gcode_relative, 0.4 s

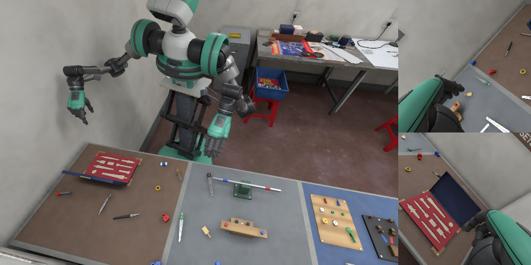R 476 -286 1027, 0 1 -100, 85 52 0, 54, tips 15 -3 125, 15 89 124, 6 43 74, -10 40 66, -22 39 60. L 397 358 1086, 1 0 -100, -100 0 -1, 96, tips 15 12 123, 21 -106 124, 4 -106 125, -13 -107 122, -28 -104 102. Base. Camera 836 492 1659, -61 -27 -74, -43 90 2

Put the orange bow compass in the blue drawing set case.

T1 G91 G1 X-12.5 Y29.6 Z-76.6 A0.3 B0.2 C26.1 S30.9
T1 M100 (thumb) 0.2 13.7 -15.8
T1 M100 (index) 1.2 -14.8 -12.9
